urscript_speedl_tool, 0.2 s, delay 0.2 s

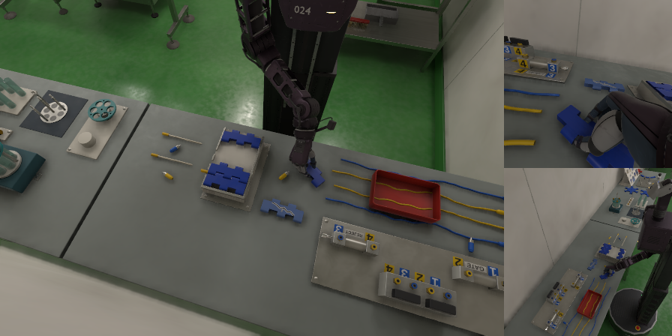R 174 796 377, 41 87 -29, -57 0 -82, 13, tips 13 20 104, 13 53 105, 6 37 56, -8 33 51, -18 33 46. Base. Camera 808, -2 90 44, 100 2 0

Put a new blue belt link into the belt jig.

speedl(in_tool([0.063, 0.005, -0.118, 0.00, 0.00, 0.00]), a=5)
rq_move(255)
set_thumb([0.000, 0.000, 0.000])
set_index([0.000, 0.000, 0.000])
set_middle([0.001, 0.000, -0.006])
set_ring([0.000, 0.000, 0.000])
set_little([0.000, 0.000, 0.000])
set_base([0.000, 0.000, 0.00])
